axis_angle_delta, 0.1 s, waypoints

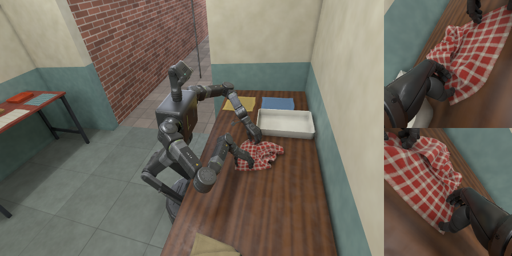R 421 -86 18, 2 -9 -100, 98 21 0, 59, tips 15 10 124, 21 84 125, 4 84 125, -12 85 122, -27 86 109. L 461 149 16, 8 5 -100, -81 59 -4, 26, tips 15 -27 124, 21 -68 125, 4 -67 125, -13 -62 122, -28 -64 109. Base. Camera 525 -1006 986, -33 75 -58, 94 31 -13

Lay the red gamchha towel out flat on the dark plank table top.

right position: 0.0 0.1 -0.7; gripper: 6.0; thumb: -0.1 -0.1 0.1; index: -0.1 -0.1 0.0; middle: 0.1 0.0 0.0; ring: 0.0 0.0 0.0; little: 0.0 0.0 0.0
left position: -0.3 0.1 -0.4; rotation: 0.41 -0.16 -0.90 0.3; gripper: 2.7; thumb: 0.0 0.1 0.0; index: 0.1 0.1 0.0; middle: 0.0 0.0 0.0; ring: 0.0 0.0 0.0; little: 0.0 0.0 0.0
base: -0.1 0.0 0.0
